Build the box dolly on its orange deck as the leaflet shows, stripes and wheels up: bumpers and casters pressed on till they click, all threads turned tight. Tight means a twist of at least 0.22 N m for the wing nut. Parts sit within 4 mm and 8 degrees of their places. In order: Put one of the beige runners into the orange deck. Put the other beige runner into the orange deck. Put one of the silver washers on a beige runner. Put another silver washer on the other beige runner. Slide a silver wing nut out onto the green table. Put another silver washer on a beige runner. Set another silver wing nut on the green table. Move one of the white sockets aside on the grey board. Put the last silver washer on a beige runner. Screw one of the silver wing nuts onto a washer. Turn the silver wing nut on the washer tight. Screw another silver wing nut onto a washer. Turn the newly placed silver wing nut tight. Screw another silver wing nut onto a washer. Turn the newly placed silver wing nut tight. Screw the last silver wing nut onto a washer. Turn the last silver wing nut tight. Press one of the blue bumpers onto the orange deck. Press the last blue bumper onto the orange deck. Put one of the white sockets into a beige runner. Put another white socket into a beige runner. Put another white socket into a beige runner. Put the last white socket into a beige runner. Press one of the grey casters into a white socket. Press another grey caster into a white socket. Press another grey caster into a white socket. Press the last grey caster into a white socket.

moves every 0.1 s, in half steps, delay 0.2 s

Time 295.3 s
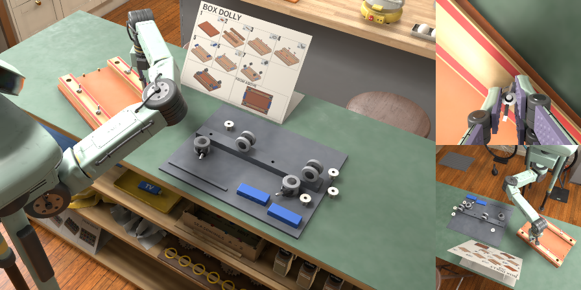C544 R445737563500600501597500477013e470684476

R500500497499618502500e500502503
R500500497497620500500e502506501
R500500497499618502500e500500500
R500500497499618502500e502504501
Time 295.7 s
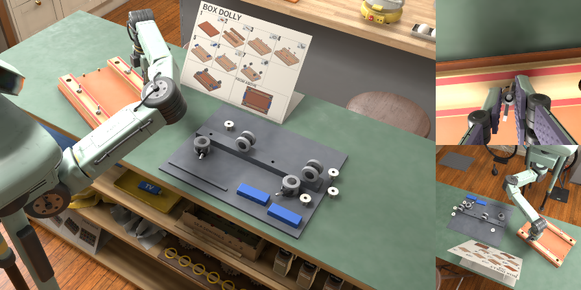C544 R446737563500600501552501415013e470684476

R498500499499620502500
R498500499499620502500
R498500499499612502500
R498500499499570502500e496492499
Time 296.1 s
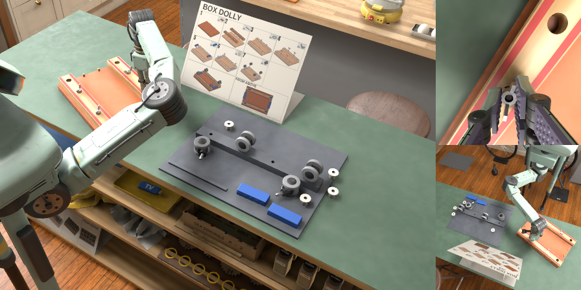C544 R446737563500600501457501410013e470683476

R498500499499524502500
hold
hold
R498500499499500502513
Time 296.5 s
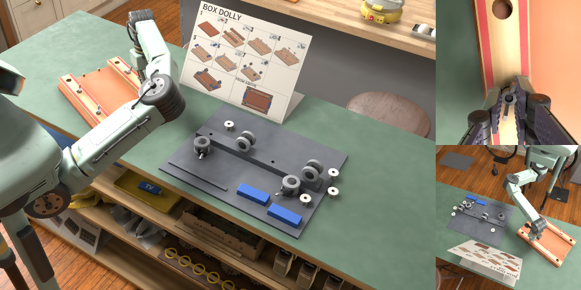C544 R446737563500600500417500445013e468680475

hold
hold
hold
hold
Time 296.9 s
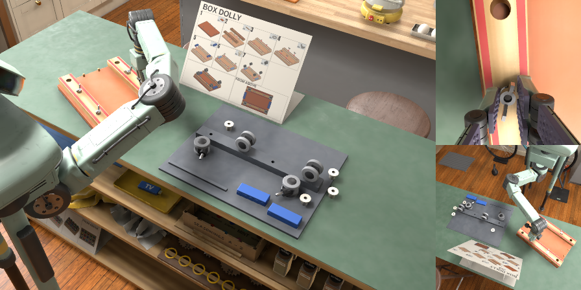C544 R446737562500600500416500445022e468680475

hold
R500500500500472500519
R500500500500424500500
R500500500500392500500
